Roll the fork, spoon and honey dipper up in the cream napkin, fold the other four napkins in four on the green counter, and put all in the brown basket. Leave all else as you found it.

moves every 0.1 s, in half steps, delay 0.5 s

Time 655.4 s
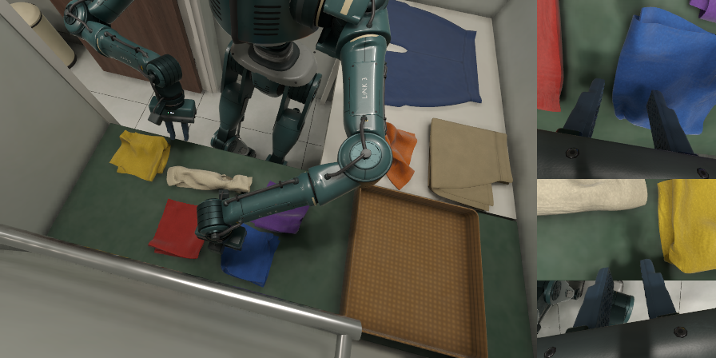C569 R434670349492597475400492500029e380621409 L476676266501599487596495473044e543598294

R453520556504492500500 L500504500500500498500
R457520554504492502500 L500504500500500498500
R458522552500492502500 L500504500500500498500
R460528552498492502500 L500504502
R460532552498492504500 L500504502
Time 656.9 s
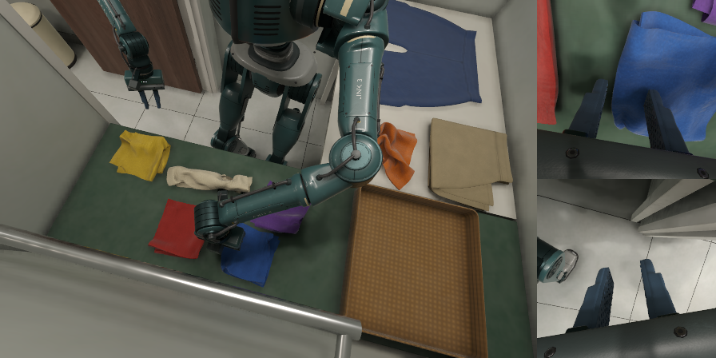C569 R400694393492596473404485476029e376593458 L476679267505599487596492472038e540600295

R498504502500500500500
hold
hold
L500502500
L500504500
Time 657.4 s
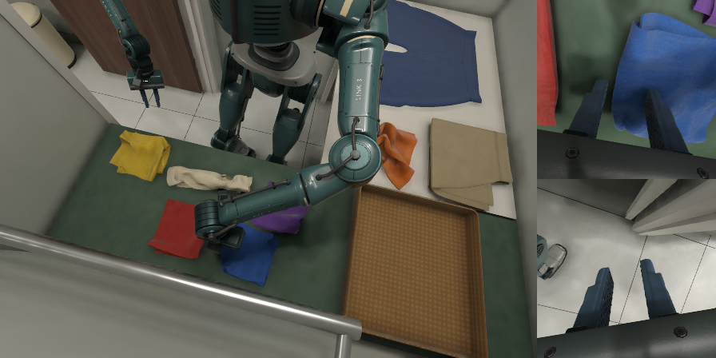C569 R396701399491595471405482472029e376593459 L476680267505599487596491472038e540600295

L500506500
L500508500
L500508500
L500506500
L500506500
L500506500
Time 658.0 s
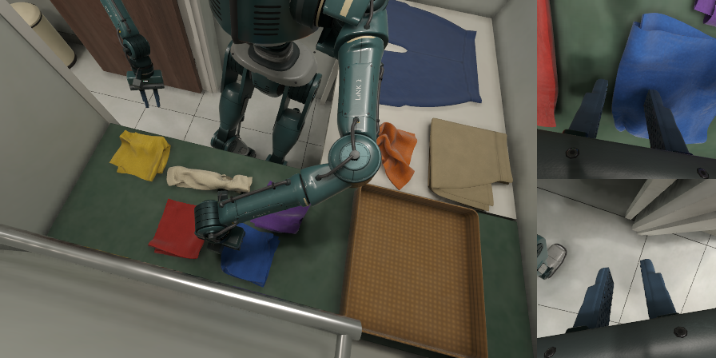C569 R396701399491595471406483472029e376593459 L476680267505599487596492472038e540600295

L500508500
L500508500
L500506500
L500506500
L500508500
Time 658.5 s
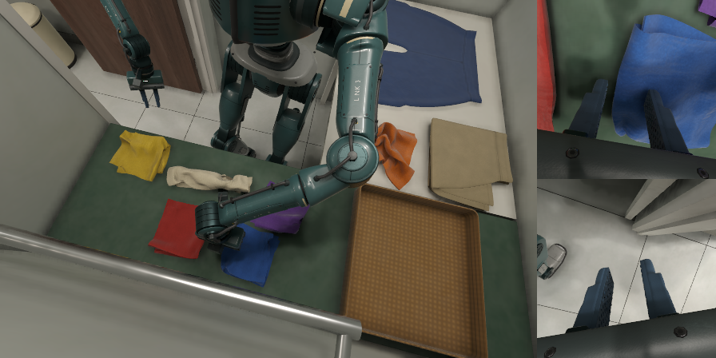C569 R396701399491595471406483472029e376593459 L475682267505599488596491472038e540601295

L500508500
L500506500
L500506500
L500506500
L500506500
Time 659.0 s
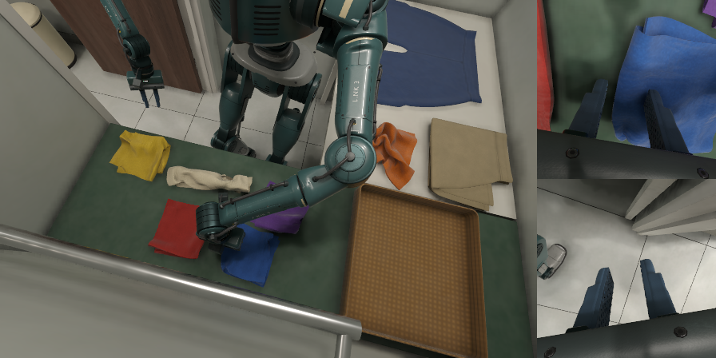C569 R396701399491595471406483472029e376593459 L475684267505599487596491472038e539602296

L500500500
hold
hold
hold
hold
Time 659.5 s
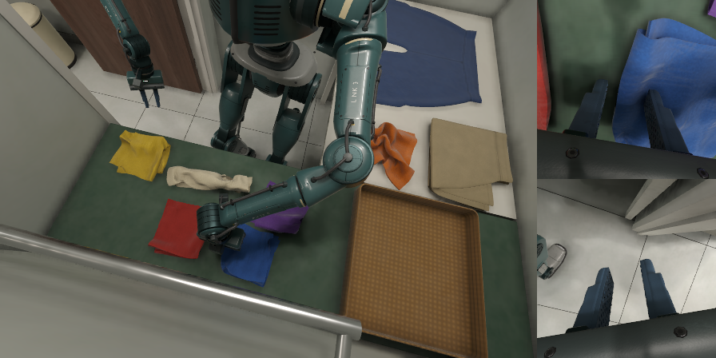C569 R396701399491595471406482472029e376593459 L475686267505599488596492472038e539603296

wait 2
L500502500
hold
L502504500
L502506500500500500496
hold
L504504498500500498492
hold
L508504496500500498495
hold
L508504498500500500494
L508506498
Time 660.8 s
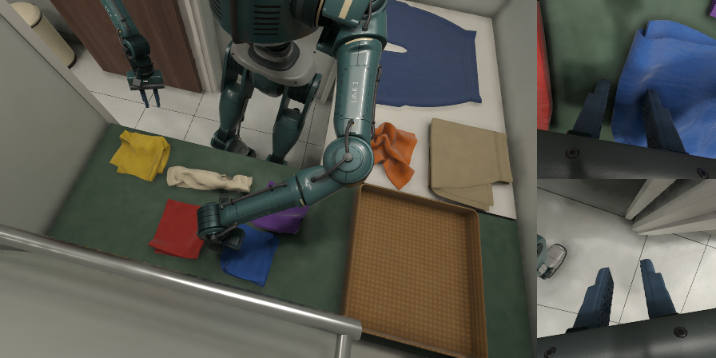C569 R396701399491595471405483472029e376593459 L475686267505599488596492472030e539603296

L508504498500500498496
hold
L506504498500500498495
hold
L504504498500500500494
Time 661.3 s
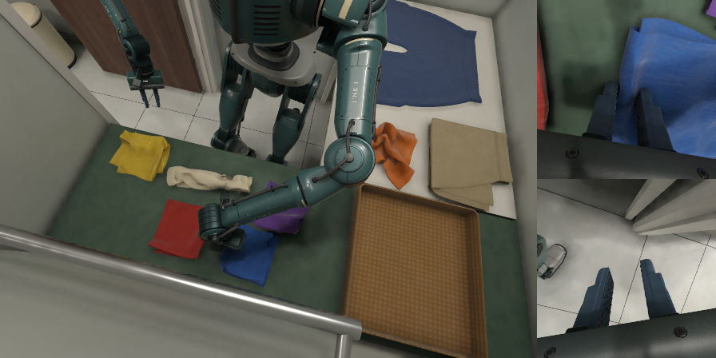C569 R396701399491595471406483472029e376593459 L476686267504599488596492472019e540603296

L506504498500500500494
L510504498500500500495
L508504498500500500495
hold
hold
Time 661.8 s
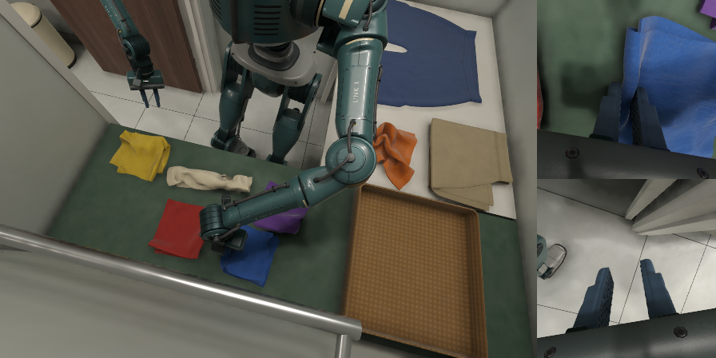C569 R396701399491595471406483472029e376593459 L477686267505599488596491472009e540603296

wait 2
L504494500
L506480500
L506464498498500500500
L506450496
L510446496
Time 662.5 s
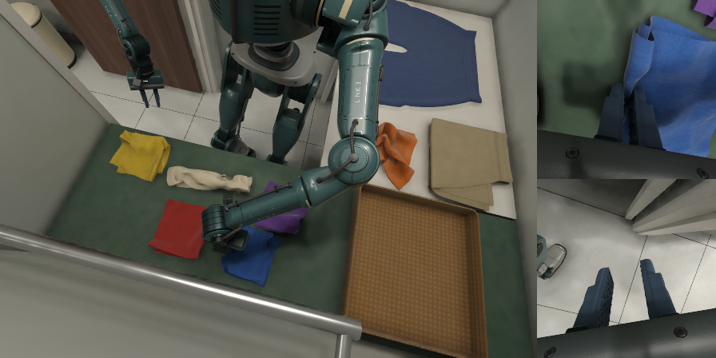C569 R396701399491595471406483472029e376593459 L478686266505599488596492472007e541603296

L516446496
L520450494
L524450494
L526452492
L530454492
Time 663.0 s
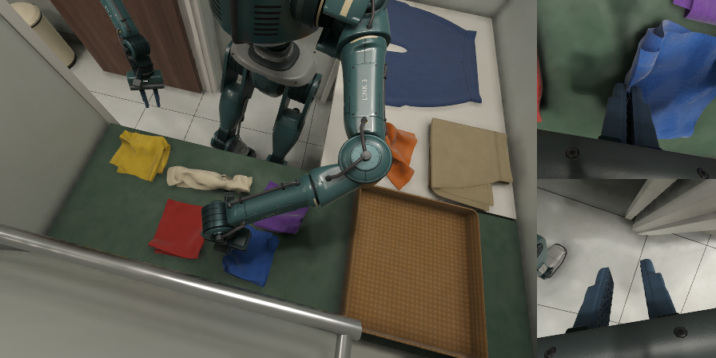C569 R396701399491595471406483472029e376593459 L480676266505599487596491472003e546598294

L532458492e530470500
L532462492500500502500e534472502
L536462490500500506500e546480506
L540464490500500506500e546490508
L544466488500500506500e548488510
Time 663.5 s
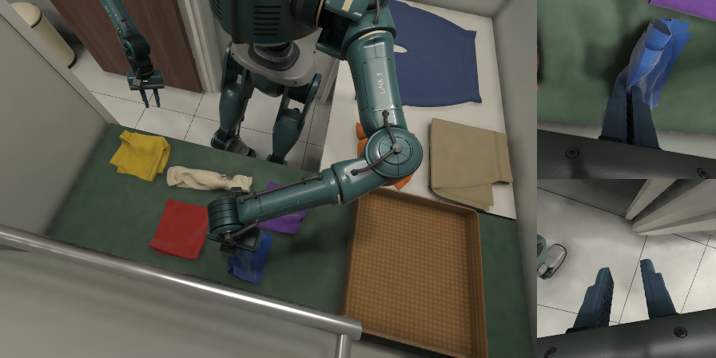C569 R396701399491595471406483472029e376593459 L487662264505599487596491472003e554592294

L544472488500500506500
L546476488500500506500
L548480490500500506500
L548488490
L548494488500500502500
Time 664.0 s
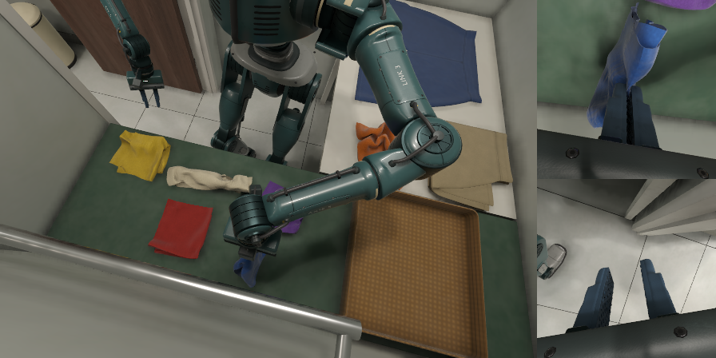C569 R396701399491595471406482472029e376593459 L497652261501599486596495472003e566586296

L550498488
L552498488
L552498488
L552498488
L548498488
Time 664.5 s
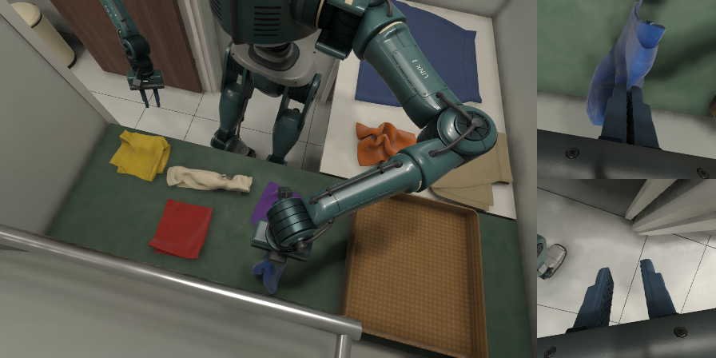C569 R396701399491595471406483472029e376593459 L510647258496599486596499472003e579585300

L542500490
L532500492
L522500494
L512500496
hold
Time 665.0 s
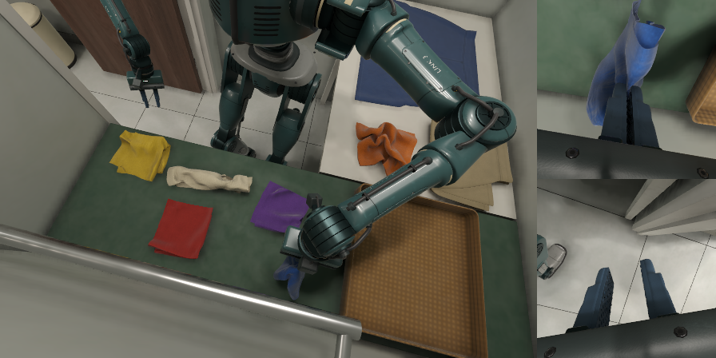C569 R396701399491595471406483472029e376593459 L524647255496599486596500472003e588585305

hold
hold
hold
hold
hold
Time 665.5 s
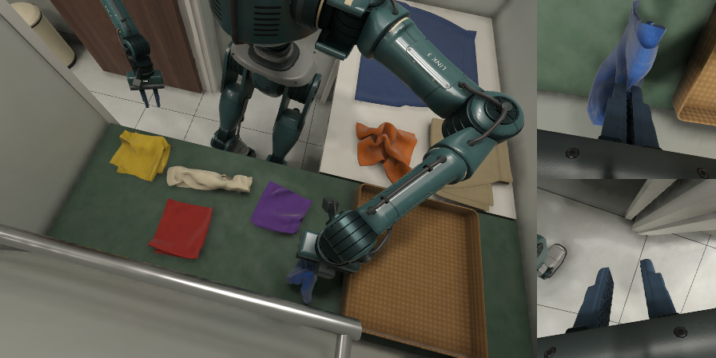C569 R396701399491595471406483472029e376593459 L530647253496599486596500472003e591585307

hold
L502498500
L510484498500496502500
L520466496500492502500
L534450492498488502500e518482516
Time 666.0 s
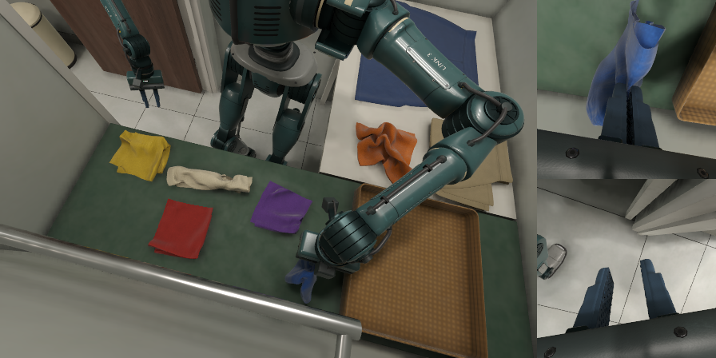C569 R396701399491595471406483472029e376593459 L530647253496599486596499472003e591585307

L544442488498484504500
L552450488498482504500
L556462485498482504500
L560476483496482502500
L568484481494484502500
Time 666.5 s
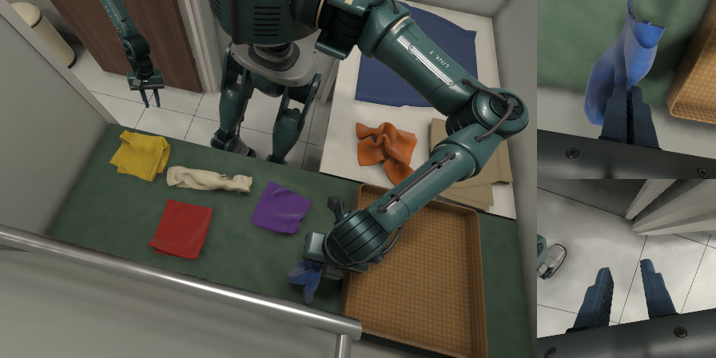C569 R396701399491595471406482472029e376593459 L534640252496599485597500477003e594583309

L574488479494484502500
L576492477494484500500
L576494477494484500500
L576496477494482500500
L574498475494482502500
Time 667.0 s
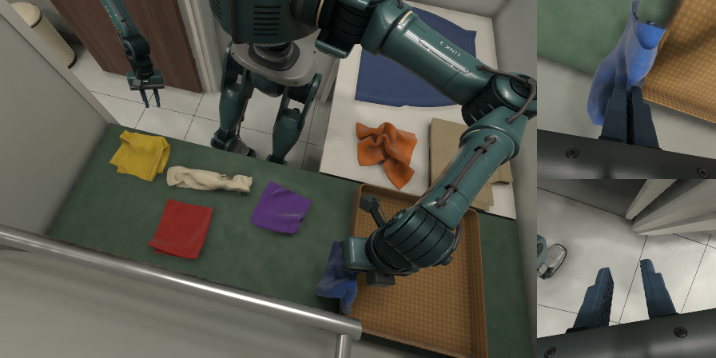C569 R396701399491595471405483472029e376593459 L550631248495598481600503493003e601582316

L574500475492482502500
L574500475492482502500
L572500473492482502500
L566500473494482502500
L556502477494486502500
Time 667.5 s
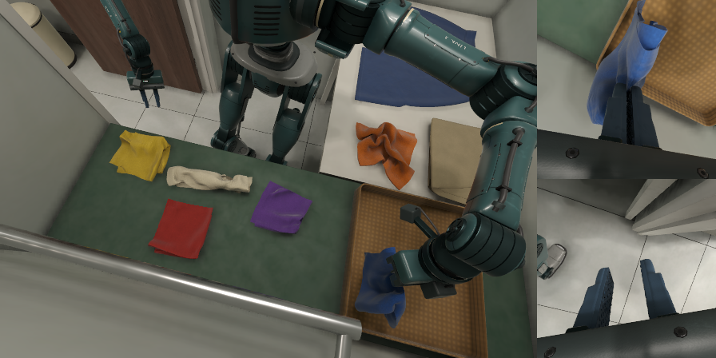C569 R396701399491595471406483472029e376593459 L571629242498597475599505509003e607583322

L542502484496490502500
L528502490496492500500
L514500494
hold
hold
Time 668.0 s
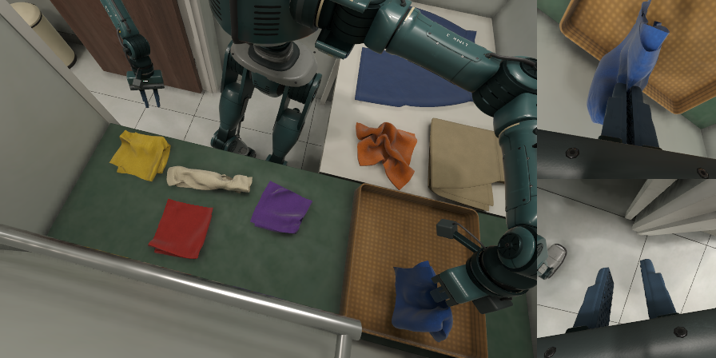C569 R396701399491595471406483472029e376593459 L589630236500595469597508524003e609583325

hold
hold
hold
hold
hold
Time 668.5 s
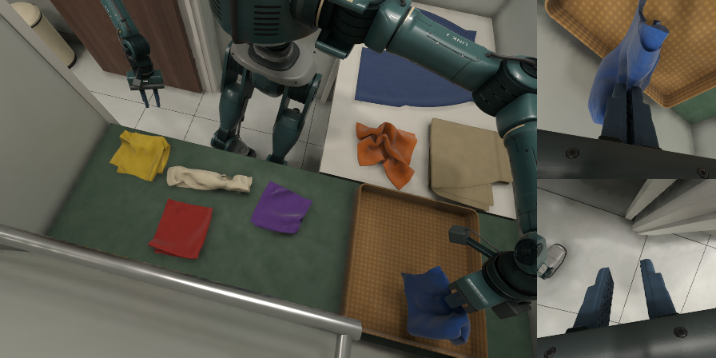C569 R396701399491595471406483472029e376593459 L593630234501595468596509527003e609583325

hold
hold
hold
hold
L502500500500498502500
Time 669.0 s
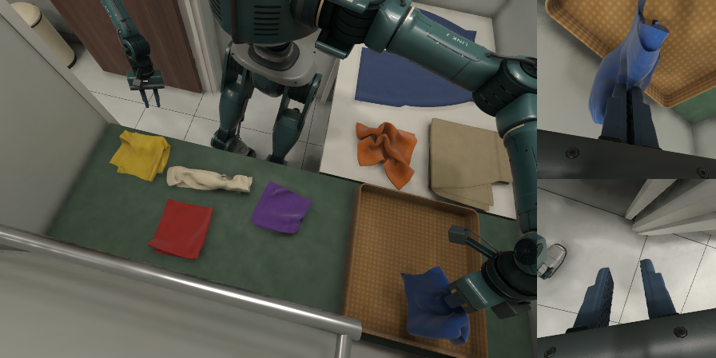C569 R396701399491595471406483472029e376593459 L593630234501595468596509527003e609583325

L506500494498494504500
L514502488496488504500
L524504482496482508500
L530504478494478510500
L532504476492476510500
L530506478492476510500
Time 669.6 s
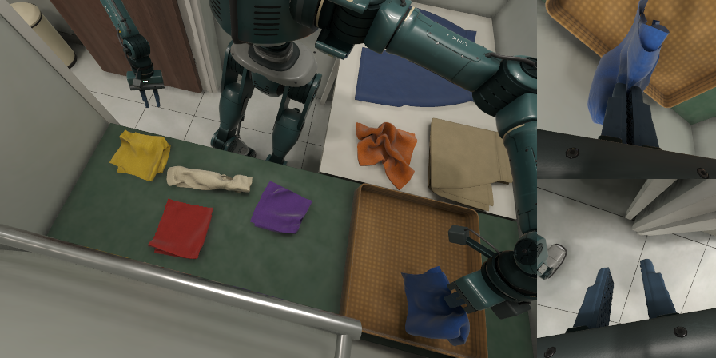C569 R396701399491595471406483472029e376593459 L593630234500595467595510528003e609583325

L530506476492474512500
L528506476492474512500
L526506476492476512500
L524508478492476510500
L522508478492476512500
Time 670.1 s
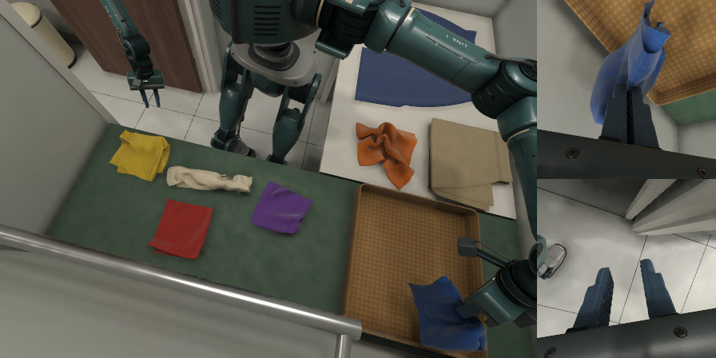C569 R396701399491595471406483472029e376593459 L600631229499593462587519545003e609584324

L522510478494476512500
Re500502500 L520510478494476514500e488496486
L518512478494476514500
L518510478494476514500
L516514478496476516500
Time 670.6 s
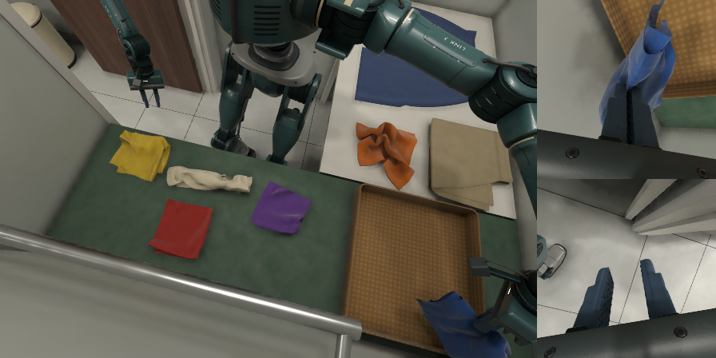C569 R396701399491595471406483472029e376593459 L607633222498590456572532562003e607584322

L516516480496478516500
L514516480494478514500
L512514482496478512500
L510514484496482512500
L506510488496488508500
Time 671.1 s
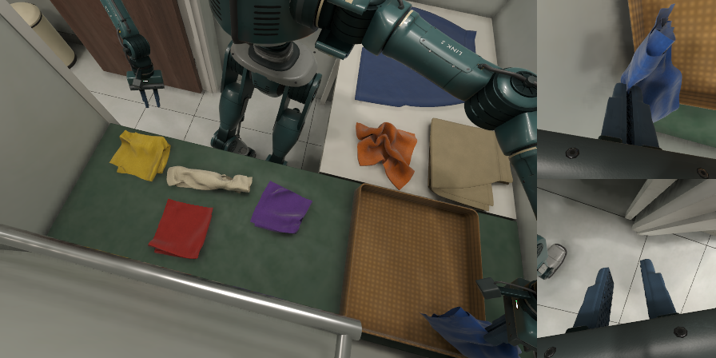C569 R396701399491595471406483472029e376593459 L613636216497587451551544574003e603585317

L506506492498490506500
L502502496
L500502498
hold
hold
